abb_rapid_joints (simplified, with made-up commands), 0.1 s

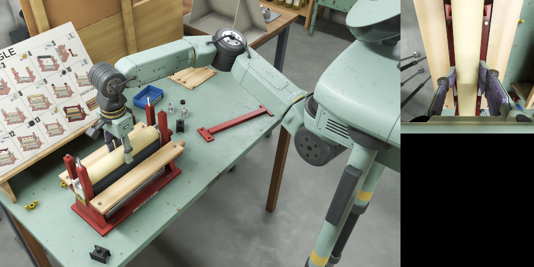R joints 10 108 -85 90 -72 95 -9, 658 320 164, 0 0 -100, 100 0 0, 44. Torso joints 618. Base. Camera -6 750 928, 48 -56 -67, -76 -66 0
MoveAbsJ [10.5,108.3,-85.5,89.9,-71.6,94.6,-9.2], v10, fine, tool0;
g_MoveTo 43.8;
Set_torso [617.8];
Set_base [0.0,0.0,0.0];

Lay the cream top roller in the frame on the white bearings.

MoveAbsJ [10.6,108.3,-85.3,90.0,-71.6,94.5,-9.2], v10, fine, tool0;
g_MoveTo 34.5;
Set_base [0.1,0.0,0.0];
